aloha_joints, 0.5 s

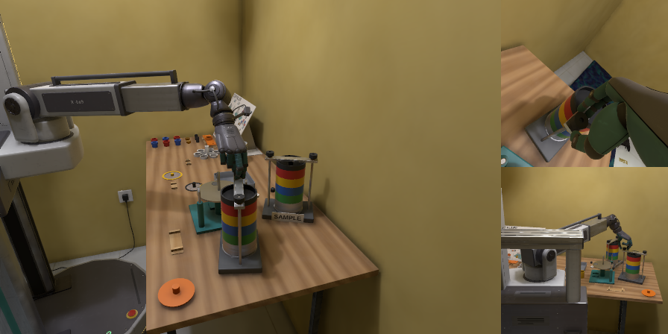R joints 41 94 167 -30 -73 58, 542 -533 1016, 1 1 -100, -10 -100 -1, 32, tips 15 24 121, 24 71 123, 6 71 123, -9 31 78, -18 32 69. Torso joints 672. Base. Camera 204 -1240 1376, 43 80 -40, 88 -47 0
[0.714, 1.641, 0.167, -0.529, -1.276, 1.015, 0.34, 0.015, 0.024, 0.121, 0.024, 0.071, 0.123, 0.006, 0.071, 0.123, -0.009, 0.031, 0.078, -0.018, 0.032, 0.069, 0.672, 0.000, 0.000, 0.000]

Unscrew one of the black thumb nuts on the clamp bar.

[0.666, 1.632, 0.244, -0.648, -1.724, 1.673, 0.08, 0.015, 0.032, 0.120, 0.024, 0.063, 0.122, 0.006, 0.063, 0.122, -0.009, 0.031, 0.077, -0.018, 0.032, 0.070, 0.672, 0.000, 0.000, 0.000]
